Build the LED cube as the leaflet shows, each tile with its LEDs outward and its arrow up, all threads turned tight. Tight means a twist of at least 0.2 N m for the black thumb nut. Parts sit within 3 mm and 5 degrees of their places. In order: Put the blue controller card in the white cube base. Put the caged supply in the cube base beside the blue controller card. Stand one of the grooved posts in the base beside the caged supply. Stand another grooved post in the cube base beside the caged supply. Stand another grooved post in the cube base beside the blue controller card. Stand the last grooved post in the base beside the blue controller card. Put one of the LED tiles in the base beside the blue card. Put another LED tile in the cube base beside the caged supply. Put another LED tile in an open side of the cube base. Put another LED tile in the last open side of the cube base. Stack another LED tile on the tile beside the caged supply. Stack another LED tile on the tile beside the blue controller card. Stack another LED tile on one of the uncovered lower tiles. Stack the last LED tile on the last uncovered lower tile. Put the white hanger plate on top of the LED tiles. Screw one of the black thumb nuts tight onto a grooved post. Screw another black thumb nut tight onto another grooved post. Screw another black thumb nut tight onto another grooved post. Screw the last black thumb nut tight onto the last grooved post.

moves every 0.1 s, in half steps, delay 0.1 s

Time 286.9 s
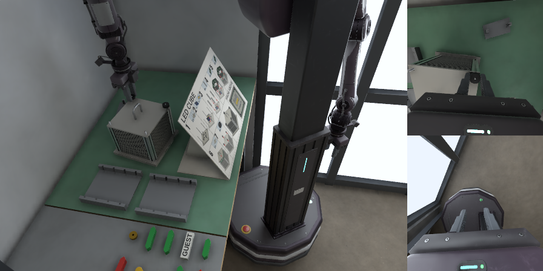C546 R625785487500600500538500407040e624643511 L418686485500600500536500593023e433559440

L503498500500550500500
L503498500502590501500e498490509
L503498500500608500500
L503498500500610500500
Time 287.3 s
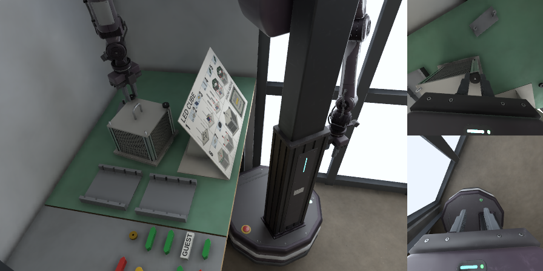C546 R625785487500600500538500407040e623643510 L418686485500600500575500567023e433558441

L503498500500610500500
L503498500500610500500
L503498500500610500500
L503498500500610500500
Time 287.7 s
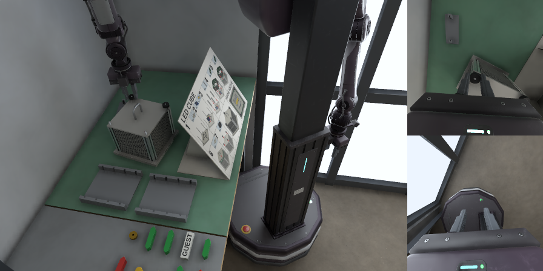C546 R625785487500600500538500407040e623643509 L418686485500600500599500488023e432557443

L503498500500610500500
L503498500500610500500e498488514
L503498500500610500500
L503498500500610500500
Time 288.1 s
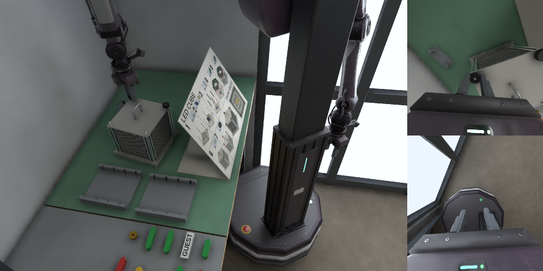C546 R624785487500600500538500407040e623643510 L418686485500600500557500418023e432555445

L503498500500610500500
L504498498500610500500
L504498498500608500500
L504498498500608500500e498484524
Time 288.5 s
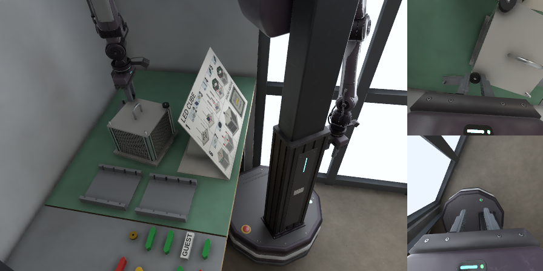C546 R625785487500600500538500407040e623643511 L418686485500600500476500403023e432552448

L503498500500610500500
L503498500500610500500
L503498500500610500500e499484536
L504498498500610500500
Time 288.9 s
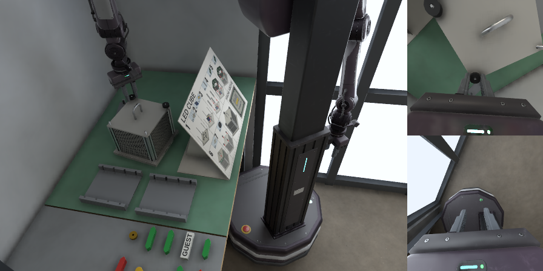C546 R625785487500600500538500407040e623643510 L418686485500600500412500453023e431549453

L504498498500610500500
L504498498500610500500
L503498500500610500500e503484552
L503498500500608500500
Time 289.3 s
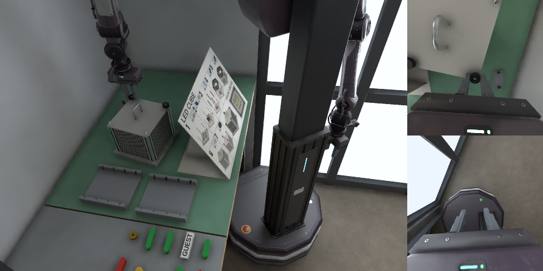C546 R625785487500600500538500407040e623643510 L418686485500600500406500535023e431545462

L503498500500608500500
L503498500500600500500
L504498498500558500500
L504498498500518500500
